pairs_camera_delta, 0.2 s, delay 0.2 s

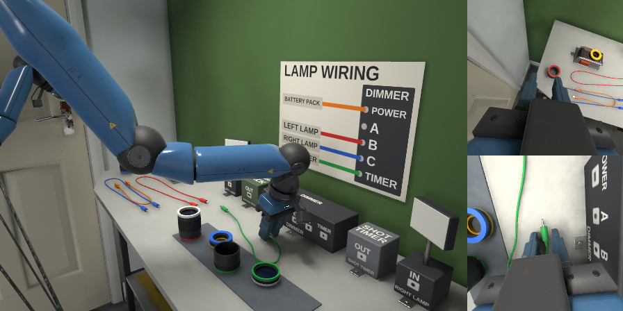R 90 195 836, -18 83 52, 80 -19 56, 24. L -563 -182 1233, 54 52 66, 68 20 -71, 30. Base. Camera 448, -2 -96 -29

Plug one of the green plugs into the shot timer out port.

R: position x=+0 y=+0 z=+0 grip=-24 | L: position x=+0 y=+0 z=+0 rotation rx=-0.1 ry=+0.0 rz=+0.1 | base forward=+0 left=+0 turn_left=+0.0
